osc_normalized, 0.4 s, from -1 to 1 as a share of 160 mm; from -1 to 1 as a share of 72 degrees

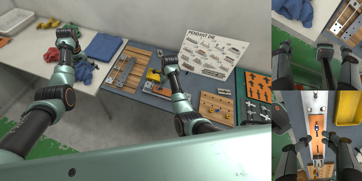R 535 -249 117, 3 -4 -100, 88 -48 5, 26, tips 0 -22 146, 12 21 147, -12 21 147. L 657 238 218, 0 0 -100, 0 -100 0, 126, tips 0 75 145, 12 -74 147, -12 -74 147. Base. Camera 122 -9 807, 50 -7 -87, -14 -99 0

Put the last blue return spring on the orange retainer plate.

[-0.286, -0.494, 0.128, 0.007, 0.002, 0.000, 0.58, 0.000, 0.000, 0.000, 0.000, 0.000, 0.000, 0.000, 0.000, 0.000, -0.001, -0.001, 0.001, 0.000, 0.000, 0.000, -1.00, 0.000, 0.000, 0.000, 0.000, 0.000, 0.000, 0.000, 0.000, 0.000, 0.000, 0.000, 0.000]
